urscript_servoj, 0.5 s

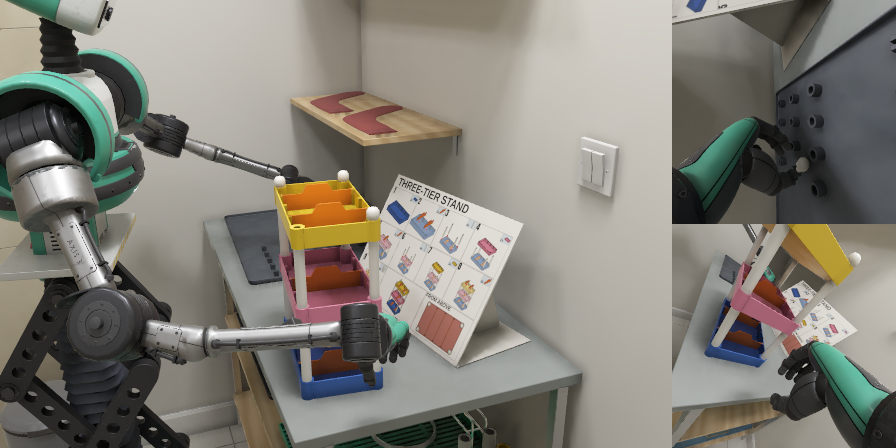R joints 19 35 3 72 86 -85 -81, 481 -322 128, 11 28 -95, 35 89 31, 29, tips 15 25 124, 21 69 125, 4 69 125, -12 70 122, -28 72 109. L joints 27 59 -45 72 51 -18 -32, 554 488 58, 36 49 -80, -80 60 1, 28, tips 15 -25 125, 24 -69 126, 7 -68 126, -10 -40 66, -22 -39 59. Torso joints 375. Base. Camera 321 -1188 694, 12 93 -34, 99 -14 -4
servoj([0.3387, 0.6060, 0.0497, 1.2542, 1.4990, -1.4885, -1.4173]) # right
rq_move(177) # right
set_thumb([0.015, 0.025, 0.124]) # right
set_index([0.021, 0.069, 0.125]) # right
set_middle([0.004, 0.069, 0.125]) # right
set_ring([-0.012, 0.070, 0.122]) # right
set_little([-0.028, 0.072, 0.109]) # right
servoj([0.4671, 1.0356, -0.7882, 1.2497, 0.8904, -0.3205, -0.5632]) # left
rq_move(180) # left
set_thumb([0.015, -0.025, 0.125]) # left
set_index([0.024, -0.069, 0.126]) # left
set_middle([0.007, -0.068, 0.126]) # left
set_ring([-0.010, -0.040, 0.066]) # left
set_little([-0.022, -0.039, 0.059]) # left
set_torso([0.375])
set_base([0.000, 0.000, 0.0000])

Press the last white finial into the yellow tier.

rq_move(176) # right
set_index([0.021, 0.069, 0.126]) # right
set_little([-0.027, 0.072, 0.109]) # right
servoj([0.4765, 1.0072, -0.8056, 1.1946, 0.9066, -0.2910, -0.5878]) # left
rq_move(179) # left
set_middle([0.007, -0.069, 0.126]) # left
